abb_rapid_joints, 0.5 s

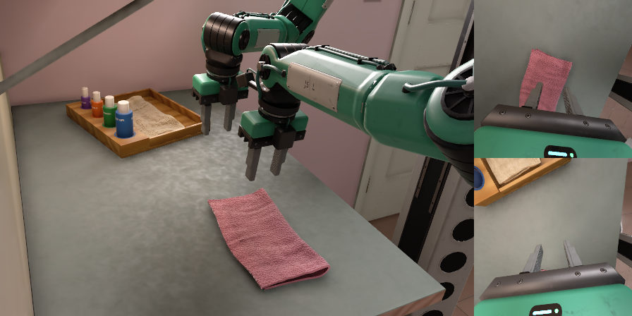R joints 22 16 -54 101 22 -104 124, 446 -64 109, 3 -10 -99, -93 -36 1, 44. L joints 37 42 -83 117 40 -75 8, 376 126 110, 6 -12 -99, -93 -36 -2, 44. Torso joints 887. Base. Camera 545 823 523, -15 -86 -48, -99 13 7
T_ROB_R: MoveAbsJ [21.5,15.8,-54.1,100.8,21.9,-104.1,123.6], vmax, fine, tool0;
T_ROB_R: g_MoveTo 43.8;
T_ROB_L: MoveAbsJ [36.7,41.8,-82.6,117.3,39.7,-75.1,7.7], vmax, fine, tool0;
T_ROB_L: g_MoveTo 43.6;
Set_torso [887.1];
Set_base [0.0,0.0,0.0];

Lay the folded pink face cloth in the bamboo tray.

T_ROB_R: MoveAbsJ [16.2,6.2,-59.5,97.9,15.8,-101.6,133.3], vmax, fine, tool0;
T_ROB_L: MoveAbsJ [32.9,55.7,-86.1,121.9,37.5,-70.2,2.3], vmax, fine, tool0;
Set_base [0.0,0.1,0.0];
